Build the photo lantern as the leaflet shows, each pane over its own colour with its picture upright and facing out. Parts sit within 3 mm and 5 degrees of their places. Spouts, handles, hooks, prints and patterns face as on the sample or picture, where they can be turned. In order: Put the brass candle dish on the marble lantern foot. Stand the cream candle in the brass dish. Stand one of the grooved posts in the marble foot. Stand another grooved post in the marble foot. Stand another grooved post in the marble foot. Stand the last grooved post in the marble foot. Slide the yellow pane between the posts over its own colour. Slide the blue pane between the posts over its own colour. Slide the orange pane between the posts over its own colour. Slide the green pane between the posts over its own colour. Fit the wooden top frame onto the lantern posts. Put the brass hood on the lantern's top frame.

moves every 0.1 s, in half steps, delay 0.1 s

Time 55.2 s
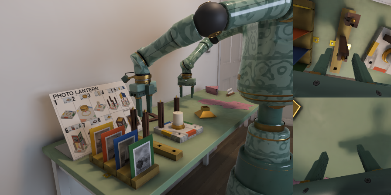C513 R564581581500600500411500546062e616483609 L493565445501600499568500573044e544482401

L502514500
L500508500
L500506500
hold
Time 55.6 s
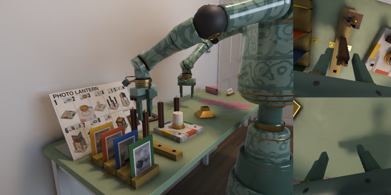C513 R564581581500600500411500546062e616483609 L493568445500600499568500573044e543483403

hold
L500498500502498500460
L500498500502498500460
L502498500500500500467
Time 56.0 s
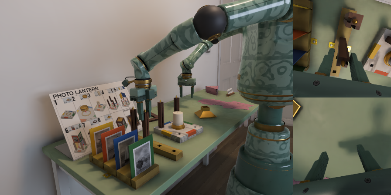C513 R564581581500600500411500546062e616483609 L493568445500600500568500574020e544484403

hold
hold
hold
L500476500
L504456500500496502500
